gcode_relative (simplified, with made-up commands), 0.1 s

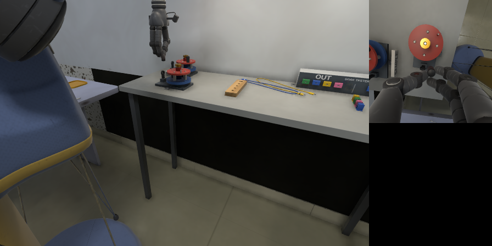R 620 93 1004, -1 1 -100, -93 -36 0, 3, tips 0 -16 176, 15 18 178, -15 2 175. Base. Camera 30 -637 1152, 62 62 -48, 70 -71 -2

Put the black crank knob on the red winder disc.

G91 G1 X1.1 Y-8.2 Z-0.5 A-0.3 B0.0 C6.8 S0.0
